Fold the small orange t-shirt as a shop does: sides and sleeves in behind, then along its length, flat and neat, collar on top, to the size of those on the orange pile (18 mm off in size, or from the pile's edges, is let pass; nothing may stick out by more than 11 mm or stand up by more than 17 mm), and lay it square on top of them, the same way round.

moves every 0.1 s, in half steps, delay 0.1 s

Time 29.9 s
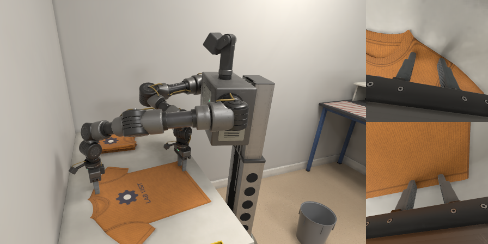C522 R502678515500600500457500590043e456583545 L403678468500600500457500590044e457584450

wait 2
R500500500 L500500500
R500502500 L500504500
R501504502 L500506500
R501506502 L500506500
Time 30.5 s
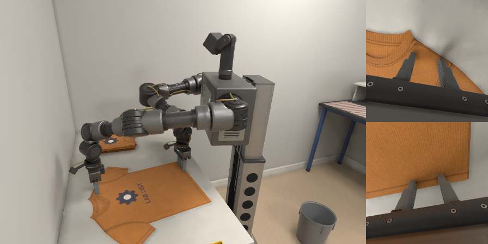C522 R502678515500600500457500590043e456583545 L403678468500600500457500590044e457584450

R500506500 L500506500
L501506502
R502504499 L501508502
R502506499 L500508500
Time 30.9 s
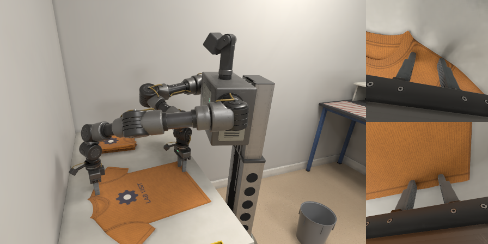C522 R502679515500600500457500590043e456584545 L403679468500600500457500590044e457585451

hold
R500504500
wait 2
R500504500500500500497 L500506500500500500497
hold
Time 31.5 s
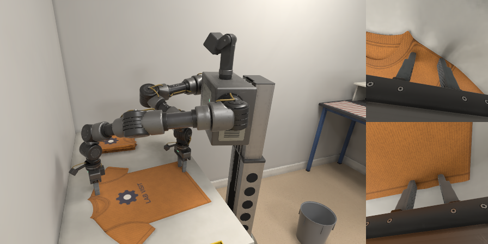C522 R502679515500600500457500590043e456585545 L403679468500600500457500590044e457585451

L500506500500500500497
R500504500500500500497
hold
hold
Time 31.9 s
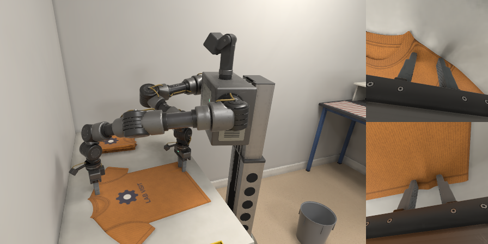C522 R502679515500600500457500590038e457585545 L403679468500600500457500590040e457585451

R500504500500500500497 L500508500500500500496
hold
L500506500500500500497
hold
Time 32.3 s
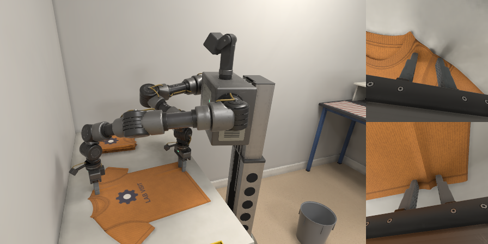C522 R502679515499600500457500590035e457585545 L402679468500600500457500590037e457585451

R498504501500500500497 L500508500500500500497
hold
R498504501500500500497 L500506500
R500504500502500499490
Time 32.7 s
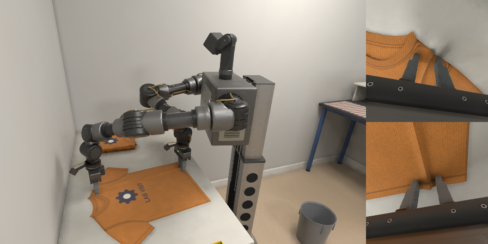C522 R502679515499600500457500590032e457585545 L402679468499600500457500590031e457585451

R500504500502500499497 L500508500502500499497
R500504500500500500505
L502506499
hold
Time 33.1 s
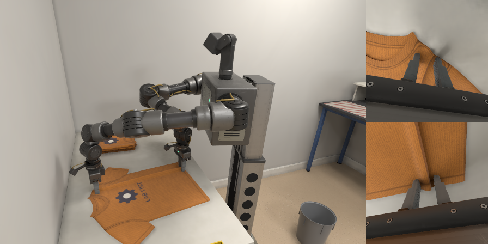C522 R502679515500600500457500590027e457585545 L402679468500600500457500590028e457585451

R500504500499500498497 L500508500499500498496
hold
hold
R498506501 L500506500
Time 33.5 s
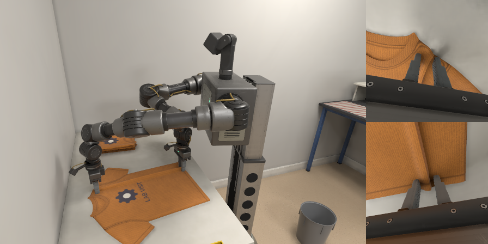C522 R502679515500600500457500590024e456585545 L402679468500600500457500590024e457586452

R498506501500500500495 L500506500500500500496
R498504501 L500508500
L500508500500500500497
hold
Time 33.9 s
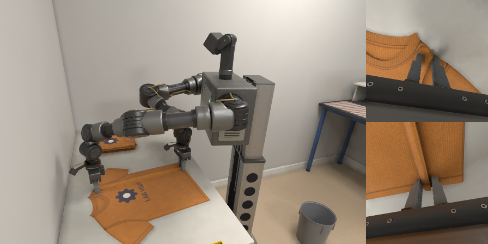C522 R502679515500600499457500590019e456585546 L402679468500600500457500590020e457586452

R500504500502500499497 L502506499500500500497
hold
R500506500500500500497 L500508500
hold
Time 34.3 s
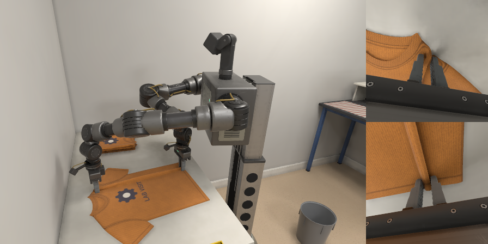C522 R502679515500600500457500590017e456585545 L403679468500600500457500590015e457585451

R500504500500500500497 L500508500500500500497
hold
L501506497
hold
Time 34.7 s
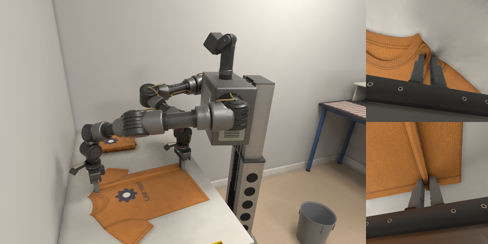C522 R502679515500600500457500590012e456585545 L403679468500600500457500590013e457586451

R498504501500500500497 L499508498500500500497
L499508498500500500497
L500506500500500500497
hold
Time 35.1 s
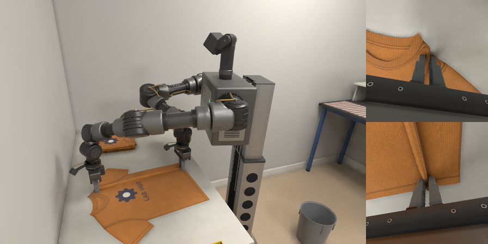C522 R502679515500600500457500590008e456585545 L403679468500600500457500590009e457585451

R500506500500500500495 L500508500
hold
R500504500
hold
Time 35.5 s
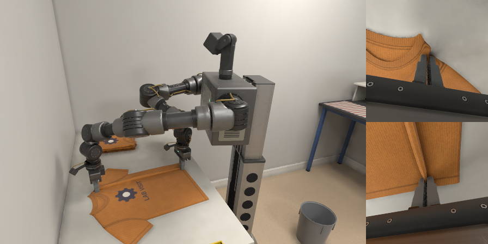C522 R502679515500600500457500590003e456585545 L403679468500600500457500590004e457585451

hold
hold
L500506500
hold
hold
hold
L499508498
hold
hold
L500506500
R500506500
L500508500
hold
R500504500
hold
hold
hold
L500506500
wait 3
L499508498
hold
hold
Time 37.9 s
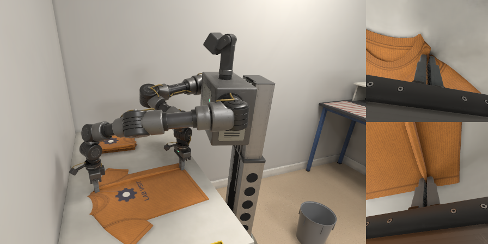C522 R502679515500600500457500590003e456585545 L403679468500600500457500590004e457585451

R500506500 L500506500
hold
L500508500
R500504500
hold
hold
hold
L500506500
hold
hold
hold
L499508498
hold
hold
R500506500 L500506500
hold
L500508500
R500504500
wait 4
L500506500
hold
hold
hold
R500502500 L499504498
R500490500e501490502 L500492500e500490500
R500472500e501472502 L500474500e500472500
R500454500e498454501 L500454500500500500495e502452499
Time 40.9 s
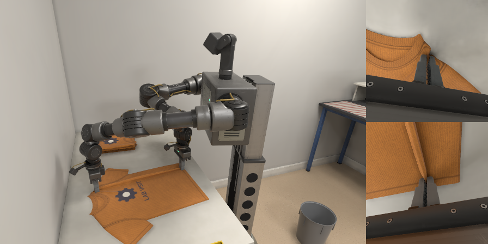C522 R502678515500600500457500590003e456584545 L403679468500600500457500590004e457585451

R501442502e498444501 L502442499e500444496
R501446502e498448501 L502444499e500448496
R501454502e500454500 L500454500e499456498
R500462500e500462500 L500462500e500462500
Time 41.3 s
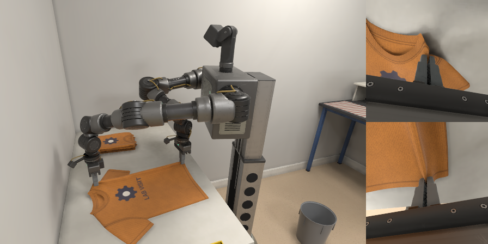C522 R502668515500600500457500590003e456574545 L403669468500600500457500590003e457575450

R500460500e500460500 L500460500e501460502
R500454500e500454500 L500454500e500454500
R500458500e500458500 L500456500e501458502
R500464500e500464500 L501464502e501464502
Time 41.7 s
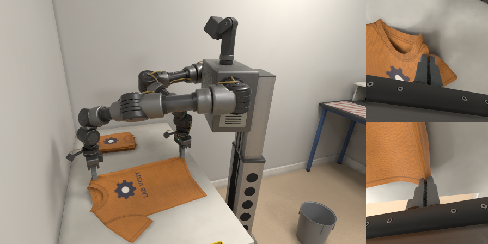C522 R502660515500600500457500590003e456566545 L402660468500600500457500590003e457567450

R500474500e501474502 L500474500e500472504
Re501486502 Le500484504
hold
hold
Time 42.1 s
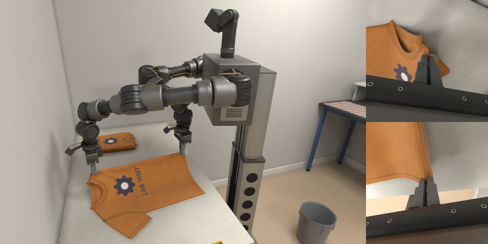C522 R502654515500600500457500590003e456560545 L402655468500600500457500590003e457561451

hold
hold
hold
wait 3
R500482500505500502500 L499480498506500503500
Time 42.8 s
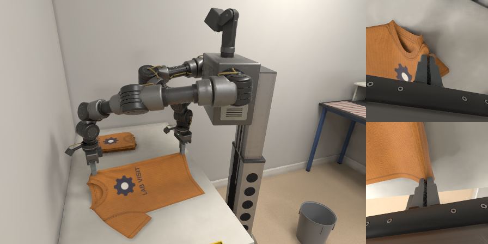C522 R502655515500600500457500590003e456560545 L403655468500600500457500590003e457561451

R498464501511498503500 L498460496512500505500
R496452500515496506500 L498446492516498507500
R492450502516496507500e517430465 L500448488515496506500
R488450507514494508500e522418465 L497450486513494507500
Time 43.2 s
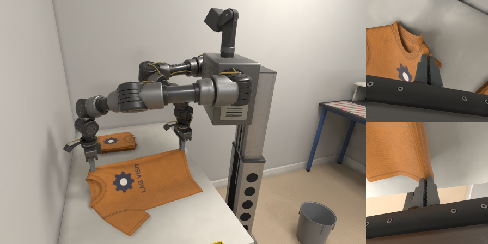C522 R501648515497600507456493589003e458555542 L402648467496600507457492590003e458556443

R482452510513492507500e520422475 L494452485513492507500
R479452512513490507500e512440489 L495452482513490507500
R475452512513490507500 L495452478513490507500
R471452514513488507500 L493452474514488508500
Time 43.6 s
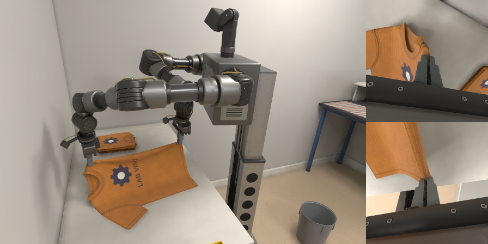C522 R498638517492599515452483586003e461540537 L401638464491598515452483586003e460551431

R465454515514488508500e514442497 L493454470514486508500
R461454517514486508500e516432500 L493452467513486507500
R460454518514484508500e517436502 L493452467513484507500
R457456517511482508500e516440507 L495456466511484508500
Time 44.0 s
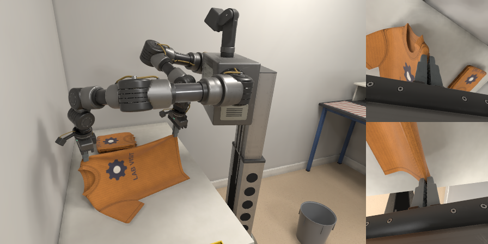C522 R491629520485596523446473579003e464529537 L400629458485596522446473580003e465547419

R451456518511482508500e515440510 L493454463512482509500
R446456518511480508500 L494456460510480510500
R443456520510480510500e516444516 L494456460510480510500
R440458519510480510500e514450517 L497458461509480509500
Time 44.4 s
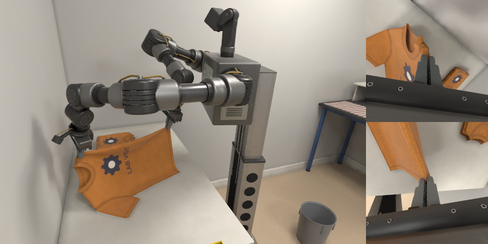C522 R481621523477593527437464569003e466518539 L399620450476593527438464570003e470544408

R437458519510478510500e512454521 L497458461509478509500
R434458518509478509500e506460527 L498458460509476509500
R430460518508476510500e514452525 L498460460509476509500
R428462514506476511500e521448521 L498460460508476510500
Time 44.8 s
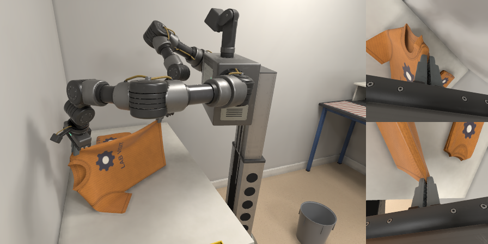C522 R469612527467590529431456557003e468509543 L398612442466590528431456557003e477543399

R425460514506476511500e516454525 L500462459508476510500
R424462512506476511500e506468531 L502464462508476510500
R422464511506474511500 L503464464506476511500
R421466509506474511500 L504466466505476509500
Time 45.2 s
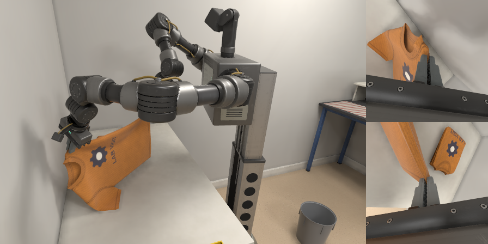C522 R454605529456586526426449543003e471500549 L398605435456586526426449543003e484542392

R418466509505476509500 L505464468505474509500
R420466508503476510500 L506466469505474509500
R421468505503476510500 L507468471503476510500
R421470502503476510500 L506470474503476510500
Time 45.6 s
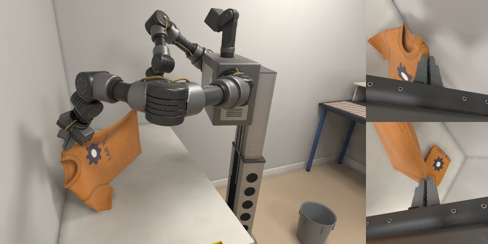C522 R438599531447583520423444529003e469497557 L399598428447582520423443529003e490541386

R422472500503476510500 L506472474502476508500
R424472499500476509500 L508474477502478508500
R424472499500476509500 L509472479502478508500
R427474497500478509500 L508474482501478506500
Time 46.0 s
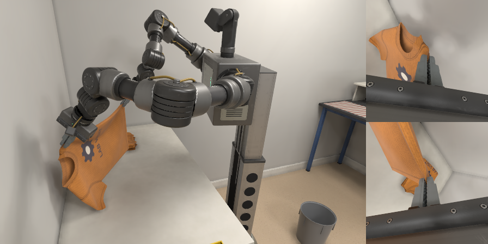C522 R422593531440579513423439515003e467496565 L401593423439578513423438516003e494540383

R429476496502480508500 L507474484501478506500
R433478494501480506500 L507478487499480507500
R434480493499480507500 L507480487499482507500
R439482493499482507500 L506482490501482506500e504484500
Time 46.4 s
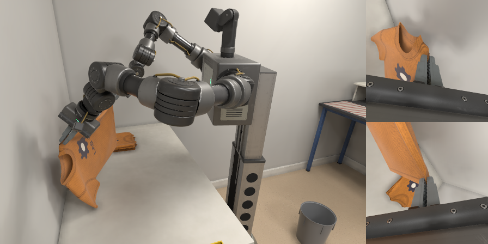C522 R408588530435576505424435504003e464497572 L402588420434575504425434505003e496539381

R443482492499484507500 L506480490501482506500e504484500
R450482491500484504500 L508482493500484504500
R454484491498484505500e484516529 L508484493500486504500
R457486492498486505500e481524531 L504488495499488503500
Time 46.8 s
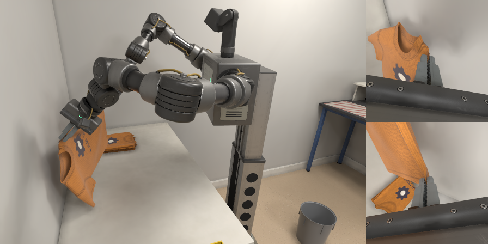C522 R397585528432574497427432496003e462499577 L403585418432573497427432496003e497536381

R459488493500488504500e484522525 L503490496499488503500
R465490494499490503500 L504490498499490503500
R471490493499492503500 L505490497499490503500
R479492495499494503500 L505492497499492503500
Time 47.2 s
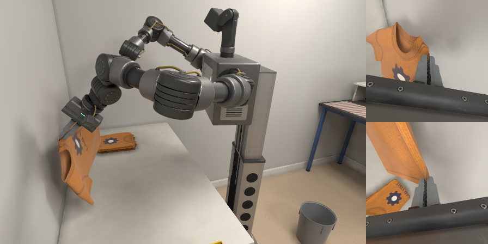C522 R390583527431572491429430491003e459503582 L404583417431571491429430491003e496535382

R484494495499494503500 L504494498
R489496497 L502496499501496502500
R492498498
hold
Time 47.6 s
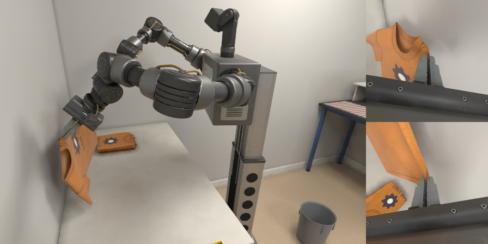C522 R386582526430571489430430489003e459504583 L404582417430571489430429488003e496534382

hold
hold
hold
hold
R501498502 L500498500
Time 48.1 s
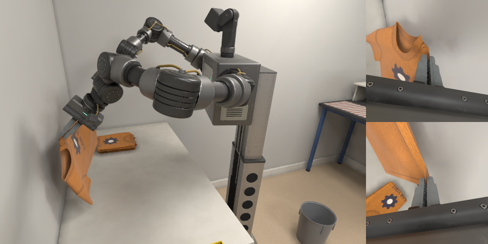C522 R386582526430571489430429489003e459504583 L404582417430571489430429488003e496534382

hold
hold
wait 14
R504504503500498500500 L504506503
R509510504 L508512502498498501500
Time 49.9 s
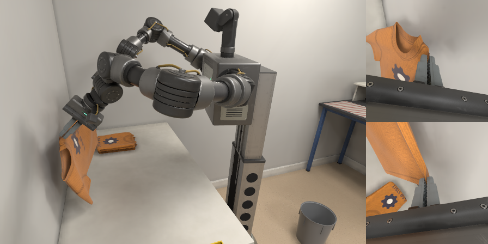C522 R386582526430571489430430489003e459504583 L404582417430571489430429488003e496534382

R512518505 L513518502
R516520505 L515520503499500498500
R521522505502500499500 L520522503
R525520504 L525522504501500497500
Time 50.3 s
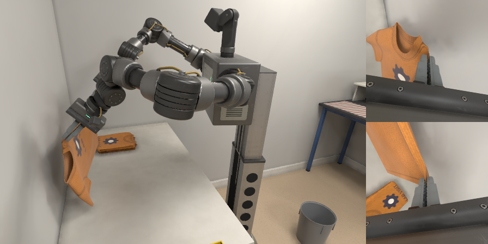C522 R388585526431571488430430488003e458505584 L406585418430571488430429488003e496535382

R530518504501500497500 L531518506
R533514507 L535514506501500497500
R537512509 L538512507
R540510510501500497500 L540510506
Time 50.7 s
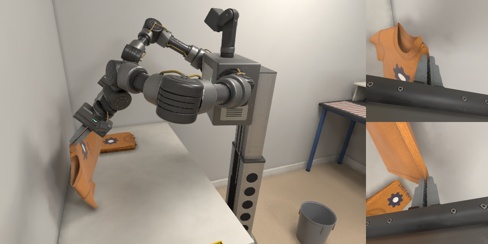C522 R394588527431572488429430488003e458505585 L412588418431572488429430488003e498537380

R541508507 L541510507499500498500e516488491
R541510507501500497500 L541510507501500497500e517478493
R541510507 L541508507e512480498
R541510507501500497500 L540510506501500497500e515486494
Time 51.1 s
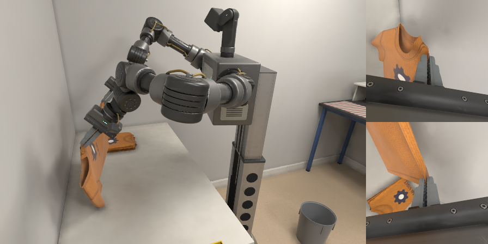C522 R401590529432573489428431488003e459504586 L419591420432572489429431489003e501535378

R540512506 L538510507e513486495
R535512506501500497500 L535512506501500497500e511486496
R531514506 L532512505e507486501
R526510506 L527512503501498497500
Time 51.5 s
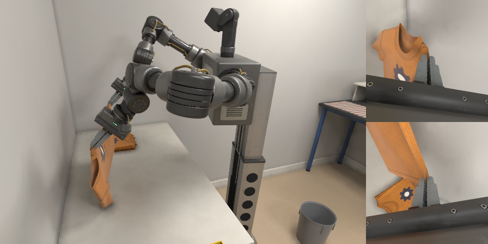C522 R409593530433574489427432487003e459503585 L427593421433573489428432488003e504533377

R516508505 L515508503
hold
L501500502
hold
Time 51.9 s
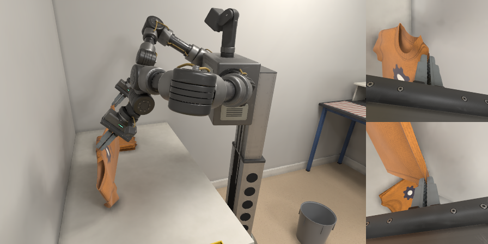C522 R413594531434574489427433488003e459503585 L431594422434574489427433488003e505532377

hold
hold
hold
hold
